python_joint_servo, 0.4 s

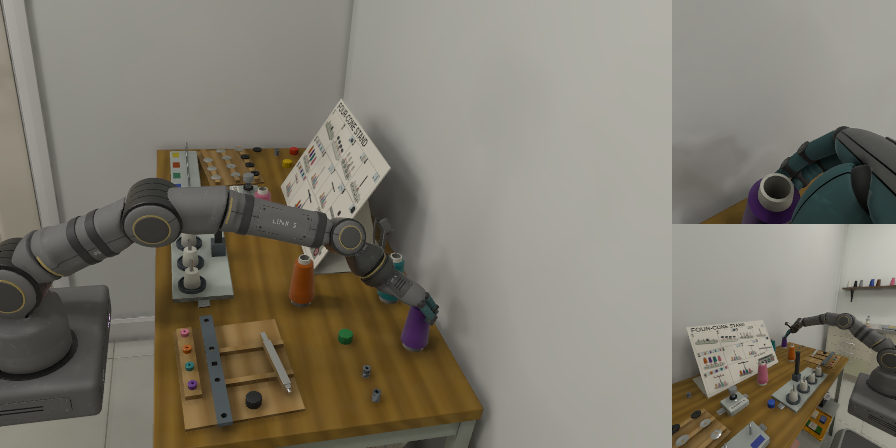R joints 11 52 9 54 -37 31 88, 747 -91 91, 50 29 -82, 50 -87 0, 35, tips 13 16 104, 18 63 105, 3 64 106. Torso joints 382. Base. Camera 314 -892 780, 26 82 -51, 97 -24 10
arm.servo_j([0.190, 0.911, 0.163, 0.935, -0.653, 0.536, 1.544])
arm.gripper.move(0.035)
arm.move_thumb(0.013, 0.016, 0.104)
arm.move_index(0.018, 0.063, 0.105)
arm.move_middle(0.003, 0.064, 0.106)
torso.move(0.382)
base.move(0.000, 0.000, 0.000)

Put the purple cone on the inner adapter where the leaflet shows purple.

arm.gripper.move(0.017)
arm.move_thumb(0.015, 0.039, 0.098)
arm.move_index(0.017, 0.049, 0.102)
arm.move_middle(0.003, 0.057, 0.103)
